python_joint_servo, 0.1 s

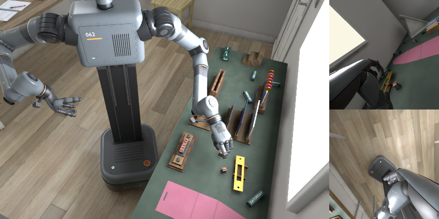R joints -35 65 13 134 -87 87 -64, 248 -181 215, -10 91 -39, -20 -41 -89, 96, tips 17 -13 122, 29 106 123, 6 107 125, -18 107 121. L joints -23 47 -11 107 -20 -31 66, 497 431 84, 37 17 -91, -90 -18 -40, 28, tips 17 -16 108, 27 -77 109, 6 -44 75, -13 -40 66. Torso joints 719. Base. Camera 1030 73 1009, -66 12 -74, 16 99 2
right.servo_j([-0.608, 1.127, 0.223, 2.346, -1.514, 1.519, -1.122])
right.gripper.move(0.096)
right.move_thumb(0.017, -0.013, 0.122)
right.move_index(0.029, 0.106, 0.123)
right.move_middle(0.006, 0.107, 0.125)
right.move_ring(-0.018, 0.107, 0.121)
left.servo_j([-0.395, 0.820, -0.192, 1.874, -0.354, -0.537, 1.157])
left.gripper.move(0.028)
left.move_thumb(0.017, -0.016, 0.108)
left.move_index(0.027, -0.077, 0.109)
left.move_middle(0.006, -0.044, 0.075)
left.move_ring(-0.013, -0.040, 0.066)
torso.move(0.719)
base.move(0.000, 0.000, 0.000)

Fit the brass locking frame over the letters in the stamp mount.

right.servo_j([-0.606, 1.128, 0.221, 2.345, -1.514, 1.518, -1.122])
left.servo_j([-0.267, 0.622, -0.145, 1.794, -0.373, -0.775, 1.250])
left.gripper.move(0.030)
left.move_thumb(0.017, -0.014, 0.108)
left.move_index(0.027, -0.078, 0.109)
left.move_ring(-0.013, -0.040, 0.067)
